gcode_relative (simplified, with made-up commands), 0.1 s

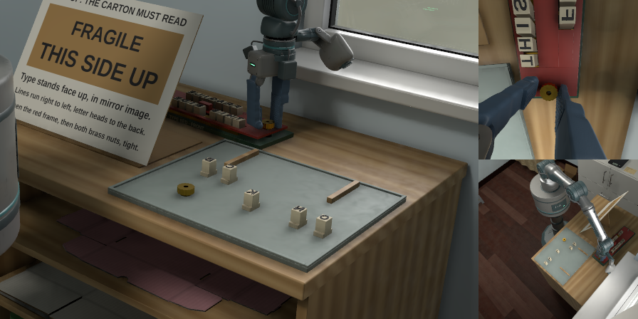R 745 42 41, 0 -1 -100, 100 -6 0, 36. Base. Camera -241 -1151 576, 56 74 -37, 81 -58 6

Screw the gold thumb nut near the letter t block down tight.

G91 G1 X-1.6 Y2.9 Z-0.1 A-0.1 B0.0 C11.9 S35.8
